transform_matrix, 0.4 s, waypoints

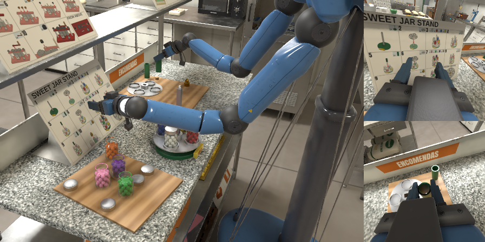R 649 -554 1015, 76 -29 -58, -36 -93 0, 31. L 764 91 1050, 79 -56 -26, -58 -82 -1, 61. Base. Camera 359 1175 1623, 7 -87 -50, -99 -11 4
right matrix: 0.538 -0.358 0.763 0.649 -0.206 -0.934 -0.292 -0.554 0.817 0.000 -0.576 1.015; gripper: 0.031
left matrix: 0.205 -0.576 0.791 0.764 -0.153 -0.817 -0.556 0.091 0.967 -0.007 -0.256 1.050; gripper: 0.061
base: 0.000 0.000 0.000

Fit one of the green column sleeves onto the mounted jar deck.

right matrix: 0.573 -0.047 0.818 0.612 -0.027 -0.999 -0.039 -0.420 0.819 0.000 -0.573 1.064; gripper: 0.000
left matrix: 0.205 -0.576 0.791 0.764 -0.153 -0.817 -0.555 0.091 0.967 -0.007 -0.256 1.050
